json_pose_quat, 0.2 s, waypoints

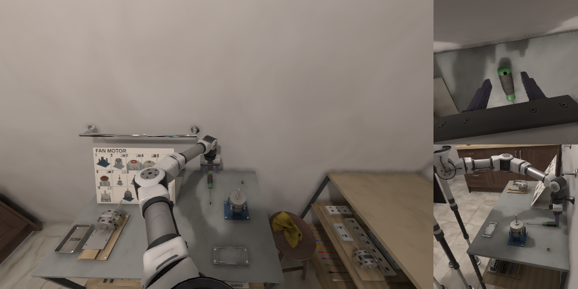R 867 -126 66, 7 0 -100, -17 -98 -1, 60. Base. Camera 255 -20 713, 79 -19 -58, -23 -97 0
{"arm": {"position": [0.867, -0.126, 0.066], "rotation": [0.004, -0.996, 0.087, -0.033], "gripper": 0.060}, "base": [0.000, 0.000, 0.000]}

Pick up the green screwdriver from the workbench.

{"arm": {"position": [0.867, -0.123, 0.042], "rotation": [0.011, -0.995, 0.085, -0.041], "gripper": 0.050}, "base": [-0.001, 0.000, 0.000]}
